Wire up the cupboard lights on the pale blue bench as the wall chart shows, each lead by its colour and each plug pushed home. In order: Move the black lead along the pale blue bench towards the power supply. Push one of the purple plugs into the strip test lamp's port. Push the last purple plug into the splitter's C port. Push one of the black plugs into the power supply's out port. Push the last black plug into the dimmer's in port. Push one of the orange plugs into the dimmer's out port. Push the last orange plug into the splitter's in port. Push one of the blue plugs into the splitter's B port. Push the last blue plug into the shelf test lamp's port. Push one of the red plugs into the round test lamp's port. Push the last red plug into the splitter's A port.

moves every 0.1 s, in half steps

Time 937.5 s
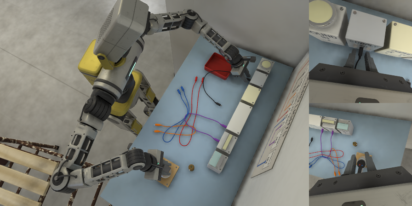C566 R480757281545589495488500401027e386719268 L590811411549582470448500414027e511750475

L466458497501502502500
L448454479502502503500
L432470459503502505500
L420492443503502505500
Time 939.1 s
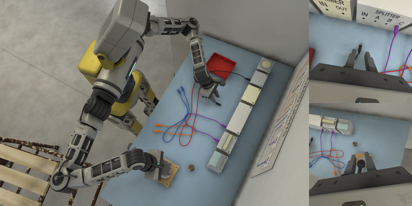C566 R480757281545589495488500401027e386719268 L544808380538589474445499417027e512756466

L506514499500502500500
L512530493502502499497
L514544492502504499500
L514548492
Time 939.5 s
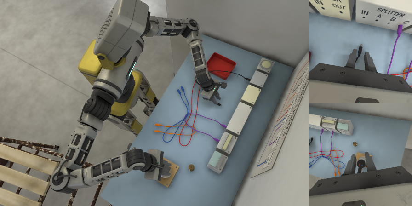C566 R480757281545589495488500401027e386720268 L546812379538589474444500417024e512758464

L510540494499502498500
L505528497
L502514499
hold
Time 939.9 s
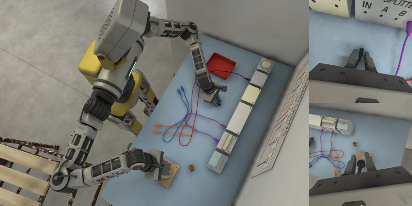C566 R480757281545589495488500401027e386720268 L547820378538588473442500418023e511760463

hold
L500500500500500500497
hold
L500500500500500500479
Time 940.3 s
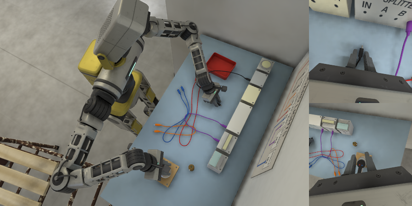C566 R480757281545589495488500401027e386720268 L547820378538588473442500418020e511760463

hold
hold
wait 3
L507490508
L515478517
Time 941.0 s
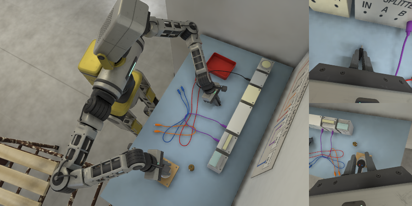C566 R480757281545589495488500401027e386720268 L548819379538588473442500418011e511760463

L529464534500498500500
L543458549500496500500
L553458562500494500500
L559466565500494500500
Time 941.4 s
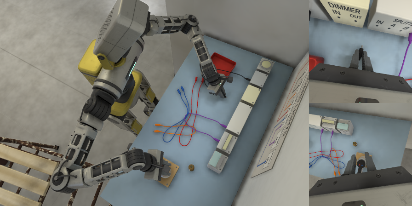C566 R480757281545589495488500401027e386720268 L556811388539588474445500417011e511754470

L564482562500494500500
L564494550500494500500
L552504530
L535510512
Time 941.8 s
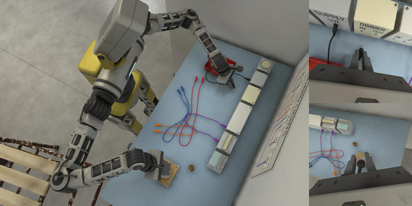C566 R480757281545589495488500401027e386720268 L569809399540588475448500415011e511750474

L517508502
hold
L500500500
hold
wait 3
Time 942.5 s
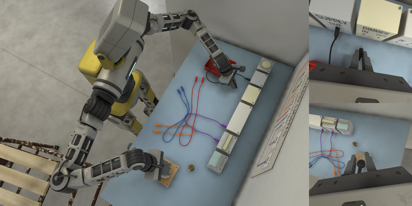C566 R480757281545589495488500401027e386720268 L571810399540588476448500415011e512751473

hold
hold
L510506494500498500500e507496489
L524510486
L533510478
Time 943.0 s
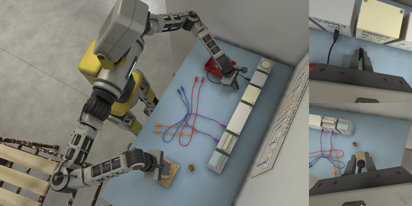C566 R480757281545589495488500401027e386719268 L573811398540588476448500414011e513750471

L533510478
L528504484
L522500487
L521498488499500498500
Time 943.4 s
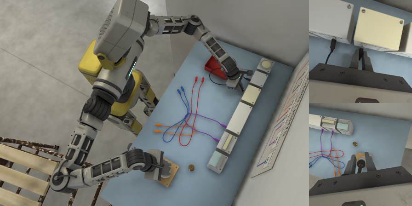C566 R480757281545589495488500401027e386719268 L579812394540588476448500414011e515751465

L520496486498500497500
L524494486497500495500
L528492484496500493500
L524492486
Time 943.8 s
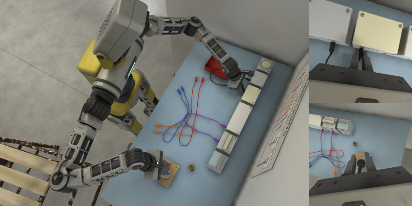C566 R480756281545589495488500401027e386719268 L581812393540589476448500414011e516751462

L523492489
L517494493497500495500
L510496497
L503500501498500497500
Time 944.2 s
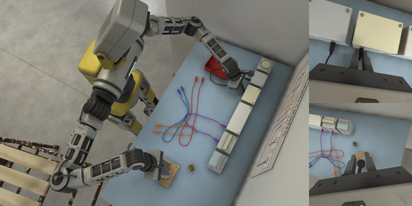C566 R480757281545589495488500401027e386719268 L581812393540588476448500414011e516751463

L495502503500500500500
L495502503
hold
L496502505
hold
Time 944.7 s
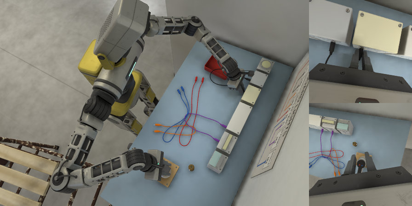C566 R480757281545589495488500401027e386719268 L581812393541588475448500415011e516752463

L495502503501500502516
hold
hold
hold
L498498501
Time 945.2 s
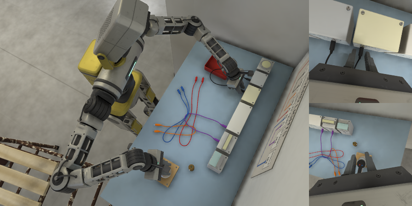C566 R480757281545589495488500401027e386719268 L580813393540588476448500414027e515752464

L491486505
L483472507
L468458500499510498500
L454452490499522498500
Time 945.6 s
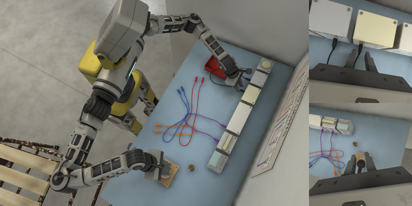C566 R480757281545589495488500401027e386719268 L576807394540588475446500416027e515750468

L447468480499530498500
L446488471500536500500
L444502468500538500500
L444502468497538499500
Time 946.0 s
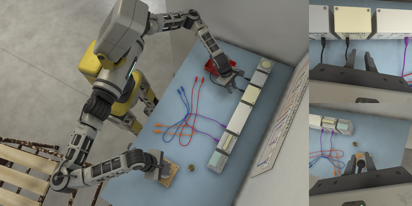C566 R480757281545589495488500401027e386719268 L565803389533588465427501432027e514748472

L442502469497538499500
L443502471500538500500
L443502471500538500500
L443502471497538499500
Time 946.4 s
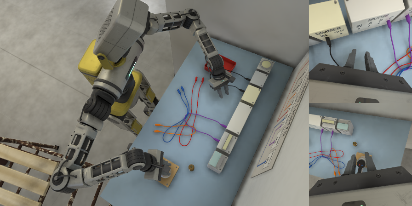C566 R480757281545589495488500401027e386719268 L553803382523587457411501455027e513748473

L443502471497538499500
L443500471498538501500
L443500471498538501500
L443500471498538501500
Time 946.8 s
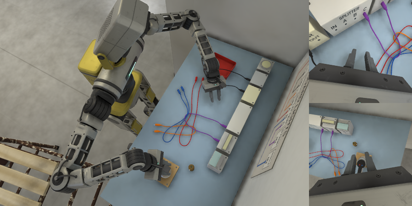C566 R480757281545589495488500401027e386719268 L541804376510587451402500481027e513749472

L443502471498538501500
L442500472497538499500
L443500473497538499500e508500482
L443502473498538501500
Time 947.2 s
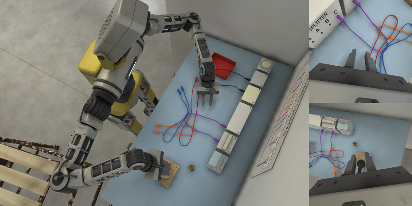C566 R480757281545589495488500401027e386719268 L530804371497586449400500506027e514750468

L444502472498536501500
L443500473498536501500
L444500475500538500500
L443500473498538501500
